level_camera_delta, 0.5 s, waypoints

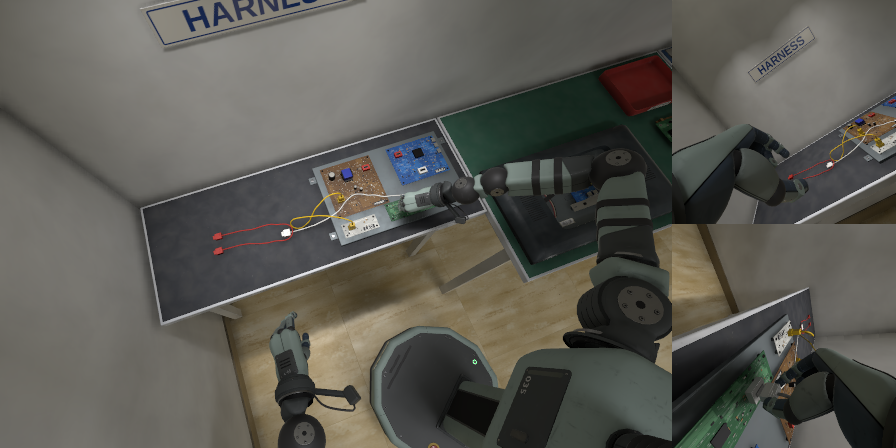R 216 931 412, -19 88 44, -94 -3 -33, 10, tips 13 23 105, 13 53 106, 6 38 53, -8 36 47. L -64 691 43, 8 86 50, 46 41 -79, 21, tips 13 -16 104, 13 -63 105, 5 -37 62, -8 -34 55. Base. Camera 985, 1 94 35, 100 -1 0

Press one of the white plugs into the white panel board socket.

R499501501465504486490t502507498i501493498m500499503r500499503 L500500500500500500499t500500500i500500500m500500500r500500501 B500500500
